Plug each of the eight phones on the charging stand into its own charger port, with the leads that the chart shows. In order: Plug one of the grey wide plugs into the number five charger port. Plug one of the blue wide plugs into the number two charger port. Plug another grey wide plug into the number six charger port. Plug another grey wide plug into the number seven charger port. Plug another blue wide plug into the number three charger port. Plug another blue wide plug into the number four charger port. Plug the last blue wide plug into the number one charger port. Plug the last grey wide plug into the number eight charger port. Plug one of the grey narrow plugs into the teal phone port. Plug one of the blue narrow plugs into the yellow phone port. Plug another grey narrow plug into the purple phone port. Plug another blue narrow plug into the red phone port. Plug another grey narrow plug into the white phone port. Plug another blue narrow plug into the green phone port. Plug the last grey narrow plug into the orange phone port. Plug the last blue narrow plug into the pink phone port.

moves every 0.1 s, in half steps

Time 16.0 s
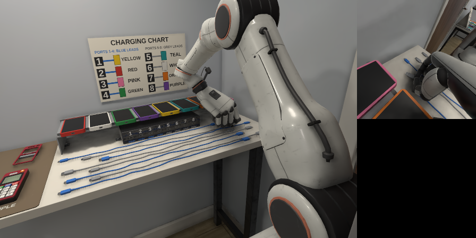C521 R542588449518595526572505431000t525560653i526580654m509562595r486559584l470558576e532492359

Rt500484502i499505502m500499510r500498506
Rt500489501i499506502m500500507r500499503l500499506
Rt500495500m500500503r500500503
Rm500501503r500500503l500500502
R502502498t500501500i500502501r500500503
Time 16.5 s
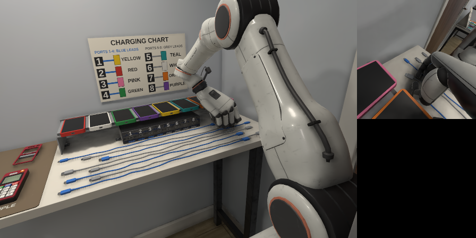C521 R542587449518595526572505431006t524546654i525586656m509561605r486558591l469556584e532492359

R505504495r500499502
R510506492t500504500i500499501r500499502
R508506492t500505500i500497501
R505506495i500497501
Rt500503501i500497502
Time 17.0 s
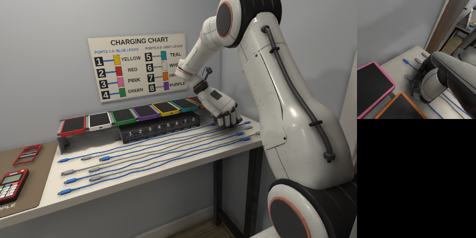C521 R543588448518595526572505431000t525552654i526581655m509562606r486557593l469556585e533491358

hold
Rt499503500i500497501
Rt499503500i500496501
Rt499503500i500496501
Rt500503501i500496501
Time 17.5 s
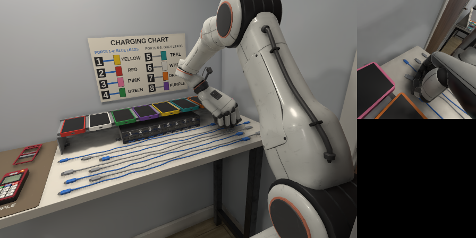C521 R543588448518595526572505431000t524556654i527576656m509562606r486557593l469556585e533491358

Rt500503500i500496500
Rt500504500i501496500
Ri500501500
Rt500503498i500496498m500500499l501500499
Rt500504498i500495498m500500497r500500498l501500498
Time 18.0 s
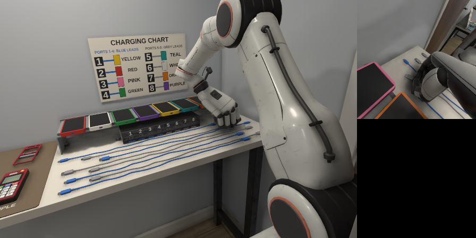C521 R543587448518595526572505431000t524557654i526576657m509562606r486557593l470556585e533491358

Ri501495498m500500496r500500497l501500497
R500500498i501495498m500500496r500501496l500500497
R500492498
R500484498t501505497i501494497m500500497r500501498l500501498
R500478498t501506497m500500497r500500498l500501498
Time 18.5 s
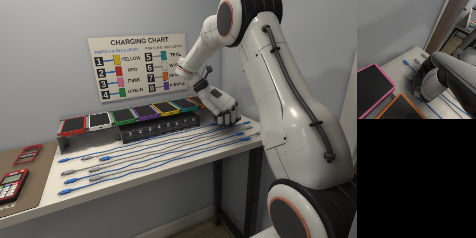C521 R543586448518595526572505431000t525557655i527575657m509562600r486558589l470556581e533491358

R500472498t501507496i501493496m500500496r500501496l501501497
R502470498m500500496l501501497
R502480500t501508496i502492496m500500496r499501496l501501497
Rt501509496m500500496r499501496l500501497
Rm500500496r499501496l500501497
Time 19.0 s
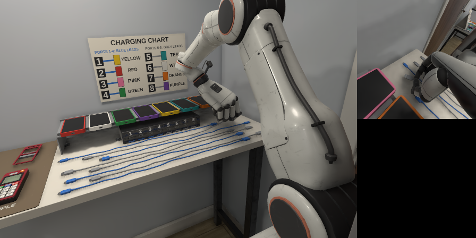C521 R543581449518595526572505431000t525557655i527575657m510562593r486559583l469558575e533490357

Ri501491495m500501496r500501497l500501497
Rr500502497
R501498496500498500500
R500494492500484502500l500500499
R499490487499470504500
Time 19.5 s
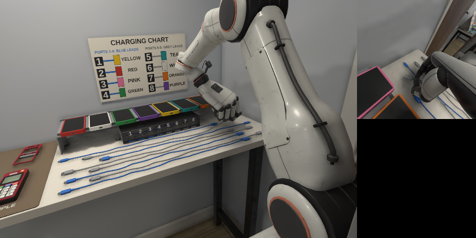C521 R543581448517595526575505434000t525557655i526574657m510563590r486561580l469559573e534489355

R498486483499462506500t501510495i502490495
R498488483499462504500t501512494i502488493
R498488483499462504500t502514493i503486492
R496488483497462503500t502515492i503485491
R494488480497462503500t502516491
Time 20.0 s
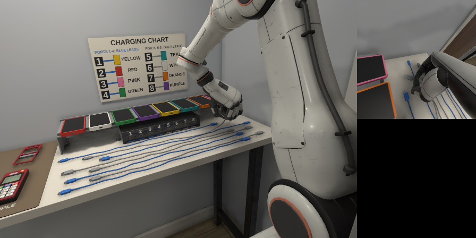C521 R541578444502596528593508465000t525557655i526574657m510563590r486561579l468559572e538480340

R490488479497464503500t502517491i503484490r500500501l501500501
R488488479497464503500t502517490m500500501
R485490476497462503500t502518490i503483489
R479490473497462503500i502482488
R471490467495464503500t502519489
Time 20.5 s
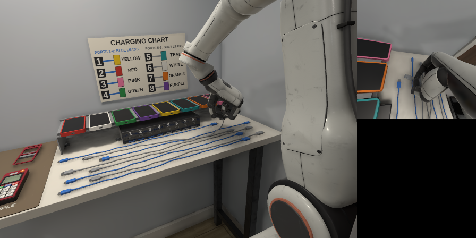C521 R536576437489597523599511503000t525557655i527574657m510563590r486561580l469559573e542476326

R454494457495466503500
R440498448497468503500t503520488i504481487m500501499r499500499l500500499
R427500441498476502500
R420504435498482502500
R414506434498486502500
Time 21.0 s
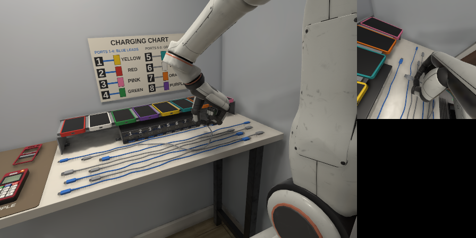C521 R519576423484597517596512525000t525557655i526574657m510564590r485561580l468559572e545473314

R414506436497488503500
R411510441495488503500
R411514449495488503500
R421522486497490503500
R436526522497494503500
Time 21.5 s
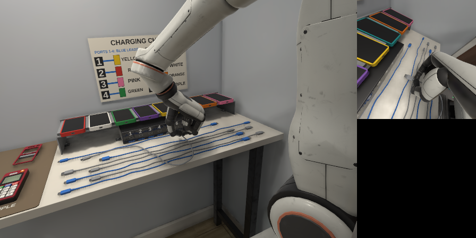C521 R496579411482597515593512535000t525557655i526574657m510564590r485561580l468559572e542474314

R454524541
R474516541
R488506534
R493500523
R497498512
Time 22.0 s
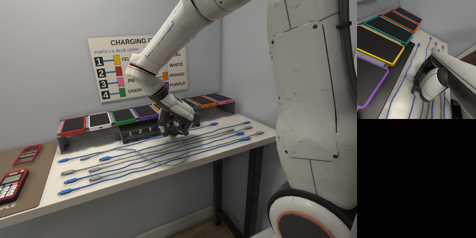C521 R488583420480597513592514536000t525557655i526574657m510564590r485561580l468559572e534476323

Rt502516491i503484490m500500499r500501499
Rt501512494i502488493m500500498r500501498l501501499
Rt501510495i502490494
hold
Rm499500501r500500501
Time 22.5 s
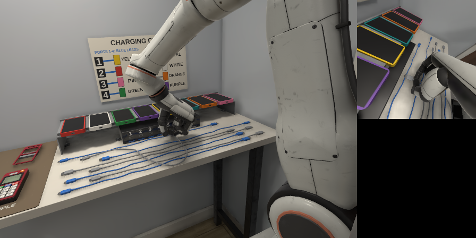C521 R488583420480597513592514536000t525557655i527574658m510564588r485561578l468560571e534476324

R500498500l501499501
R499494504m500500501
R496492507502498500500
R496492509
R498494508
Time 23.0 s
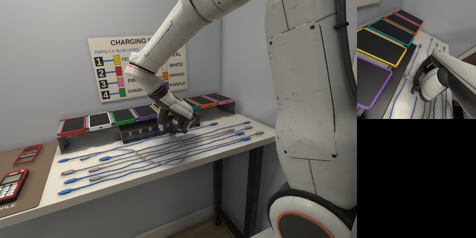C521 R487582422480597514592514537000t525557655i527574658m509564589r486561579l469559572e534476324

hold
hold
R500498498
hold
hold
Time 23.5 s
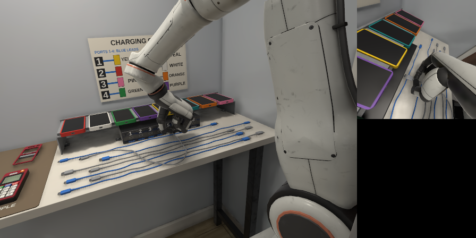C521 R486582422480597514592514537000t525557655i527574658m509564589r486561579l469559572e533476324

hold
hold
R504498499
R504500499
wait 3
R502498500
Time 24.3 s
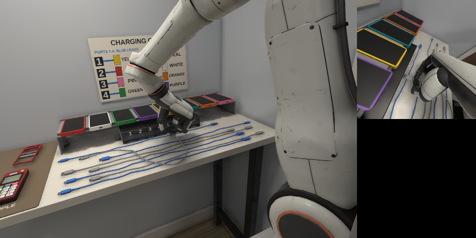C521 R487582422480597514592514537000t525557655i527574658m509564589r486561579l469559572e534476324

R502498502
hold
R500498502
R499498504
R499500504
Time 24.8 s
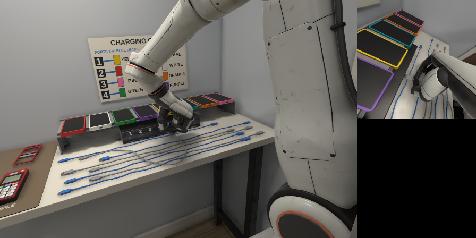C521 R487582423480597514592514537000t525557655i527574658m509564589r486561579l469559572e533476325

R499498506i501489493
R499498506t501513493i502487492
R499498504t502515492i503486491
Rt502517490i502484489
Rt503518489i501481487
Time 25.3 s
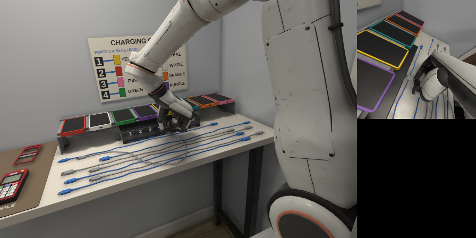C521 R486582424480597514592514537000t522558655i526575658m509564589r486561579l469559572e533477325

Rt504514492i503485491r500500499
hold
Rt504516491i503484489
R500498502t503518490i502482488
Rt504519489i503481487
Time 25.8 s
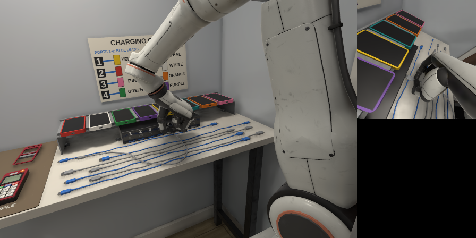C521 R486582424480597514592514537000t523558655i527575658m509564589r486561579l469559572e533477325

Rt504520488i503480486
R499500504497500503500t505518490i504481488
R499500506496500507500t505519489
R496498507502500498500i504480487
R492496508507500487500
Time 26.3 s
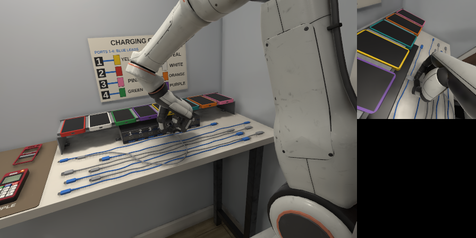C521 R486582424479597513592515536000t522558655i526575658m509564589r486561579l469559572e533477326

R492496510503500495500t505520488
R495496513498498508500
R497496514
R496498509500500500500
R496496507
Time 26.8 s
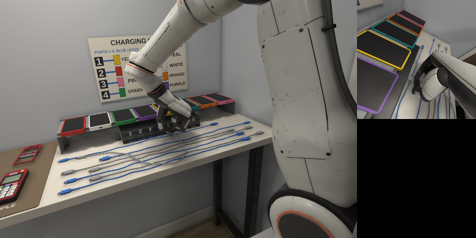C521 R485582425480597513592514536000t522558655i526575658m509564589r486561579l469559572e531477327

R496496507
hold
hold
R500498502t505518490i504482488m500499501r500500501l500500501
R500498498t503508494i502492493m500501504r500497504l501499502
R500498498t502496498i500504497m500496509r500499507l501497508
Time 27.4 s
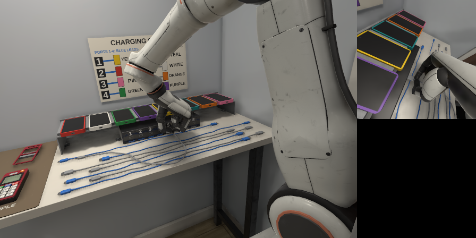C521 R485582425480597513592514536000t522558655i526575658m509564590r486560581l469559573e532477327

R501496496t502491500i499510499m499498514r500498508l501497511
R503484495t502490501i499510500
R507468489t500502501i500499501m500501507r500498507
R513448480i500496500l501500502
R524436475500498498500m500500501
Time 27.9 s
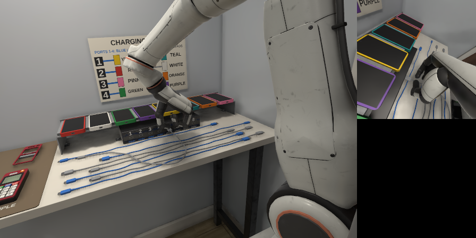C521 R486576423480597513592514537000t524554655i526580657m509562605r486557593l469556584e534476323

R553442493504492499500t500505500i500495500
R580460520508488500500
R594480539510486500500t500503500i500495500
R598492549512484501500t500501499i500497499l500500499
R598498555514484501500t501508495i501492495m500501497r500501497l500500497
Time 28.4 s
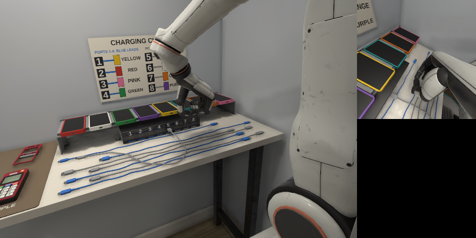C521 R506567429477596518587512548000t524558655i526577657m509561605r486557593l470556585e545473312

R596502556514486501500t501505497i501495497m500500495r500500496l501501496
R587512560514488501500t500502499i500498499m500500495r500500496l501501496
R579524567514488501500t500501500m500500495r500500496l501501496
R562538571510492500500i501499499m499500496r500501496l500501497
R544544569508494500500m499501497
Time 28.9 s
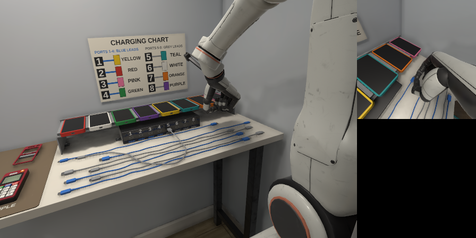C521 R527572446472593523580509560000t524558654i526576657m509562597r486558587l470557578e547473314

R525542555t501501499m500500499
R512532538506500499500
R504516519t500501499
hold
hold
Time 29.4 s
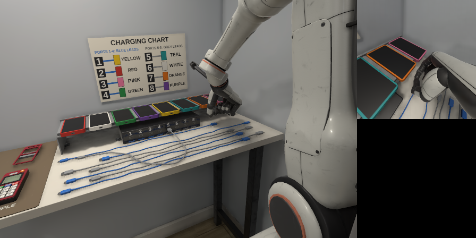C521 R531579455471592525579507561000t524558654i527576656m509562596r486558586l470557578e545475323

hold
R492522506
R487544511
R488546510
R493528505500498500500
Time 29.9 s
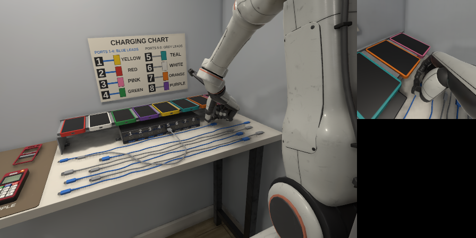C521 R529586457472592526579507561000t524558654i527576656m509562596r486558586l470557578e544476328

R502512490500490498500
R513502476502482500500
R520500467502478500500t500504498i500496498m500500501r499501501
R519496469500478500500t502511495i502489495r499501500
R510486484t503518491i503482490m500501498r500501498l500500498
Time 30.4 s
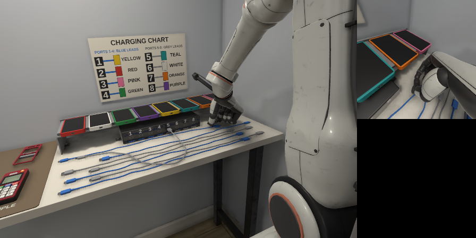C521 R531588453469592522570506572000t524559653i527576656m509562597r486558586l470557578e546475323

R501474496m500501496
R498472502498514500500t502510494i501490493m500500499r500500499l501500500
R498476500498528500500t501498499i499502498m500498505r500499503l501498504
R497482497498534500500t500489502i498510501m500499505r500496506l501497505
R497484495498536500500t500488502i498510501m500500505r500497505l501497505
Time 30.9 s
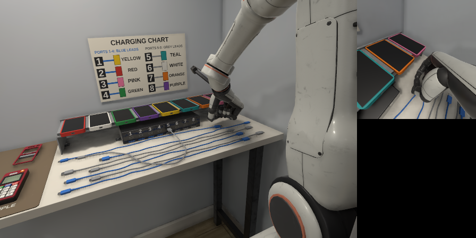C521 R531582451472593525578507562000t524557653i526578655m509561599r486557588l470555580e546474321

R497486493498536500500m500500503r500499504l500500503
R496488491498536500500m500500503
R494492488496536501500m500500503r500501502l500501502
R495496487496536501500m500500503r500501502
R495500485496536499500m500500503
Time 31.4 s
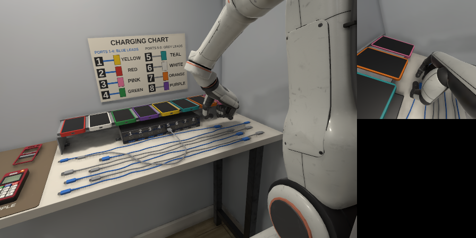C521 R530579449481593531595508532005t524547655i525586656m509561604r486557593l470555584e543475325

R494500482498536500500
R494502480498536502500
R494502480496536501500
R494502482496536501500
R494502482498536502500
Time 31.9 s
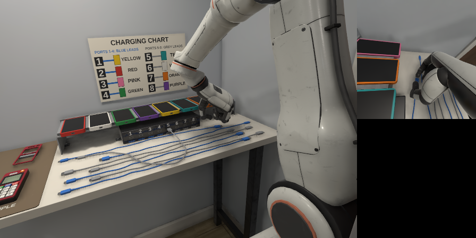C521 R529579445492594534600509499005t524547655i525586656m509561605r486557593l470555584e539477331

R496502481498536502500
R496502481496536501500
R494502482498536502500
R494502482498536502500
R496502483498534502500
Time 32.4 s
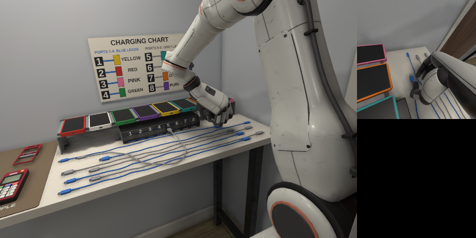C521 R528580440503594534593510465005t524547655i525586656m509561605r486557593l470555584e534480338

R496502483498532502500
R498500489498520502500
R501500496
R502500498
R502498498500500500500
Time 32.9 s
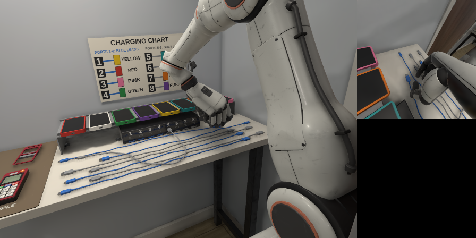C521 R528580437507595532587510452005t524547655i525586656m509561605r486557593l470555584e533481341

R502498500500504502500t500498500i499502500
R505506507495514505500
R507514514492526508500
R509518516490534510500
R509516516490534510500
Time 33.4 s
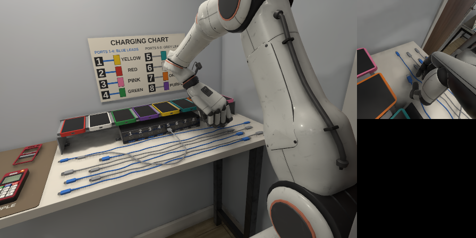C521 R529582440507596526577511437008t524546655i525587656m509561605r486557593l470555584e532486349

R509516516490532510500
R509516516490530508500
R508520512495520505500
R503520505
R502512500
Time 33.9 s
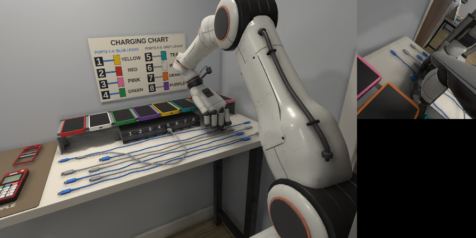C521 R531587442507598517560510421007t524546655i525587655m509561605r486557593l470555584e532493360

Rt500506500i499502502
hold
Rt500505500
Rt500503500
Rt500502500
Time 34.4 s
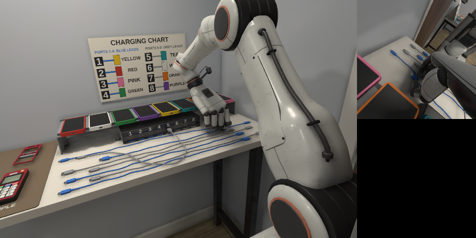C521 R531587442507598517560510421001t524552655i525587655m509561605r486557593l470555584e532493360

Rt501501499i500499501
R502502502502492502500t501501498i500498500m500500498r500501498l500501498
R503488503502480502500m500500496r500501497
R511478507502470500500t500501499l501501497
R520476513502466500500t500502499i500498500m500500497r500500498
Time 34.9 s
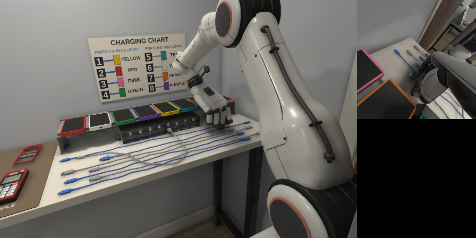C521 R531585444504598518570510429000t525553653i525586655m509561602r486558591l470556582e532491357

R528484521502464500500m500500498r500500498l500500498
R533500526500466500500t500503499i500497499m500501498r499500498l500500498
R526514522500474498500t500504499i500496499m500501498r499501498
R514522509500486498500i501496499m500500498r500501498
R504518501t500502499i500498499m500499500r500500499
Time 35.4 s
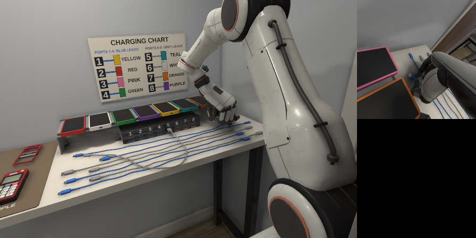C521 R538586449499598518586510450000t524554653i525584655m509562599r486558588l470557580e535489355

R500508498t500500499i500501500m500500501r500499501l500500501
R501500496502500498500t501500499
R500486492505498495500m500500501r500500501
R497474485510498490500
R494470474513496489500t500498500m500500501r500500501
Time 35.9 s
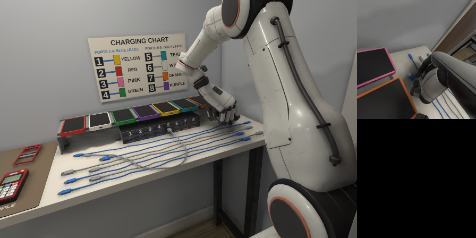C521 R537584448503597522587509451000t525553653i526585655m509562600r486558589l469557580e534487352

R493474468511496488500t499497501i500498501m500500503r500500503l501500502
R492478470511498488500i500499501
R495486478506498491500t500498502m499500503r500500503l500500502
Rm499500503r500500502l500499502
hold
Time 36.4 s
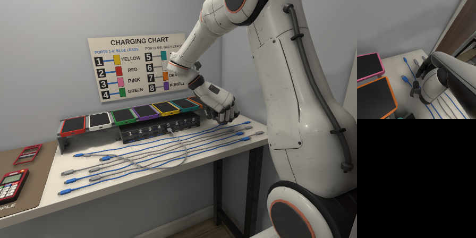C521 R536580442510595530589505455002t525550655i526584656m509561604r486557593l469556583e534482344

R502500498500502500500t500499500r500500501
Rl501500501
R500498498
R500498502500506502500
R499498504502516502500
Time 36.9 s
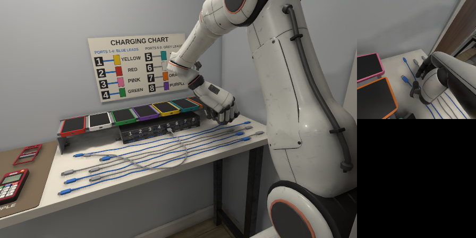C521 R536580442510595530588505454003t525549655i526585656m509561605r486557594l470555585e534483344

R498500508502524502500
R496500507501524504500
R496500507503526505500
R499498506503526505500
R499500506503520503500
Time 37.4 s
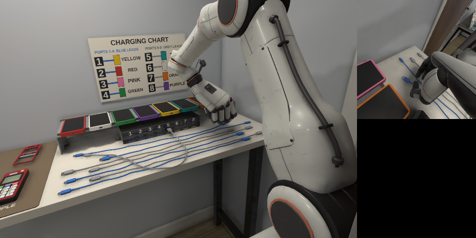C521 R535580444514595529576509435003t525549655i526585656m509561605r486557594l470556585e532487352

hold
hold
hold
R505522505
R510544512
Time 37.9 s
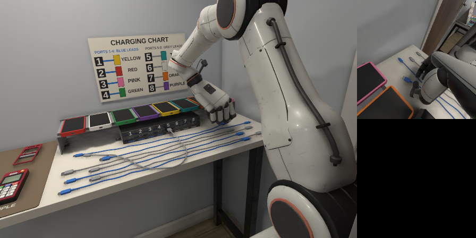C521 R536582446515594529571510431003t525549655i526585656m509561605r486557594l470556585e532488353

R510546512
R506528508
R502512502
Rt500505500i500498502
hold
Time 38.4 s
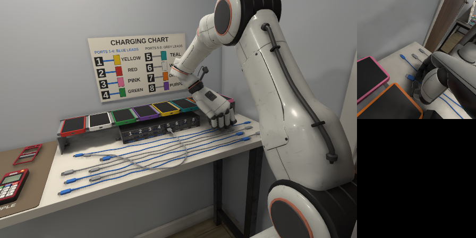C521 R537588447515594529571510431002t525549655i526583654m509561605r486557594l470556585e532490357

hold
Rt500503500i500498502
Rt500503500i500498502
Ri500498502
Rt499503500i499498502
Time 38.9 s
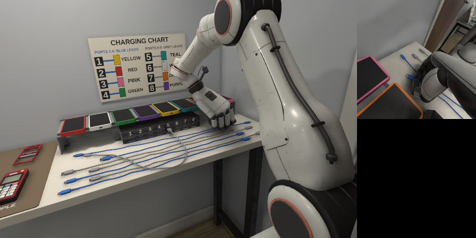C521 R537588448515594529572510431000t525556654i527578655m509561605r486557594l470556585e532490357

Rt499503501i499498502
Rt500503501i500497502
Rt500504500
Rt500502498i500498499
Rt500504498i500497499m500500498r500500498l500500498
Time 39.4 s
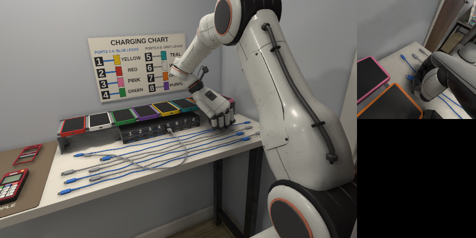C521 R537587448515594529572510431000t525558655i527577656m509561605r486557594l470556585e532490356

R500506500m500500497r500500497l500500497
R500498500i500496499m500500496r500500496l500501497
R500492500t501505498r500501497l500501497
R500484498t501506497i501495498m500500497r500501497
R500474498m500500497r500501497l501500498
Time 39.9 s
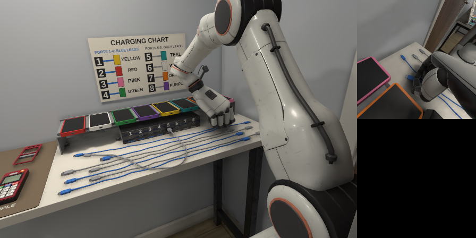C521 R537586448515595529572510431000t525558655i526576656m509562600r486558589l469557580e532490356

R500468498t501507496i501494497m500500496r500501496l501501497
R500474498t501508496m500500496r500501496l501501497
R500486498i501493496m500500496r499501496l500501497
Rt501509495m500500496r499501496l500501497
Rm500501496l500501497
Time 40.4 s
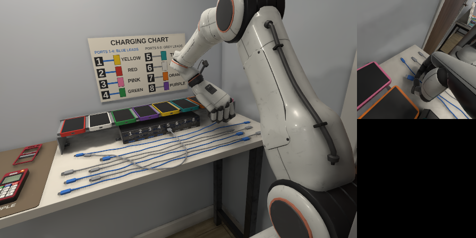C521 R537581448515594529572510431000t525558655i526576656m509562594r486559583l469558575e532489355

Rm500501497r500501497l500501497
R501496496500492500500m500501497r500502498
R499492487498476502500
R496488481497466503500
R496488481499464504500t501511494i502490495m500501499r500500499
